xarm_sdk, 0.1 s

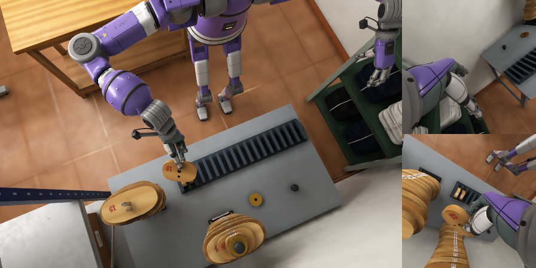R 508 -324 314, 90 9 -43, -44 17 -88, 12, tips 15 34 124, 24 61 125, 6 61 125, -10 42 56. L 366 428 323, 0 0 -100, -100 0 0, 96, tips 15 12 123, 21 -106 124, 4 -106 125, -13 -107 122. Base. Camera 630 -283 1187, -23 6 -97, 28 96 0
right.set_servo_cartesian([508.3, -323.9, 313.7, -115.7, 11.3, -89.5])
right.set_gripper_position(109)
right.move_thumb(15.2, 33.7, 123.9)
right.move_index(23.6, 61.2, 125.0)
right.move_middle(6.2, 61.0, 125.1)
right.move_ring(-10.0, 42.3, 55.8)
left.set_servo_cartesian([365.8, 427.8, 322.7, -180.0, -0.1, -90.0])
left.set_gripper_position(850)
left.move_thumb(15.0, 12.0, 123.1)
left.move_index(21.1, -105.7, 124.2)
left.move_middle(4.0, -106.2, 125.3)
left.move_ring(-12.5, -106.9, 121.5)
base.move(0.0, 0.0, 0.0)

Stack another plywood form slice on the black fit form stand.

right.set_servo_cartesian([516.2, -334.0, 344.0, -109.3, 8.7, -81.5])
right.set_gripper_position(0)
right.move_thumb(17.8, 57.2, 114.2)
right.move_index(21.6, 48.5, 120.3)
right.move_middle(5.5, 48.3, 119.3)
right.move_ring(-9.9, 42.3, 55.7)
left.set_servo_cartesian([365.5, 427.9, 322.8, -180.0, -0.1, -90.0])
